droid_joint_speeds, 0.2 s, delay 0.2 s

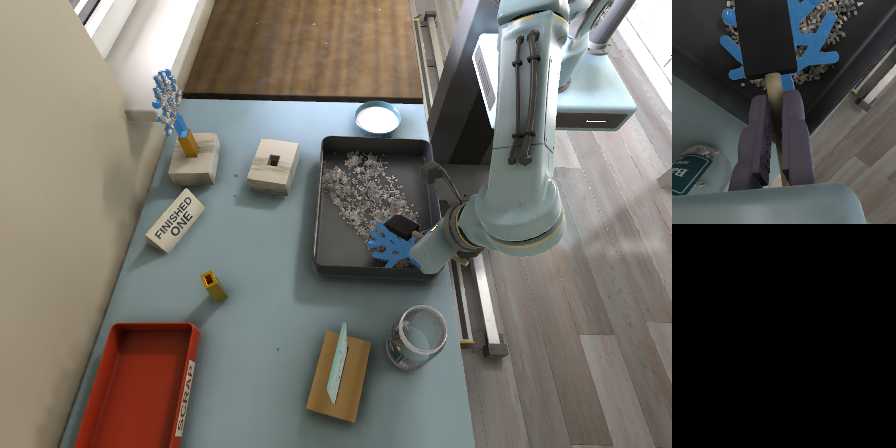R joints 44 59 37 69 -85 98 -74, 574 -345 88, -32 -31 -89, -71 70 1, 9. Torso joints 486. Base. Camera 865 -498 614, -51 0 -86, -2 100 1

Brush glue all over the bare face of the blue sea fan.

[0.01, 0.00, 0.01, 0.00, 0.02, -0.01, 0.00, 1.00, 0.000, 0.000, 0.000, 0.00]
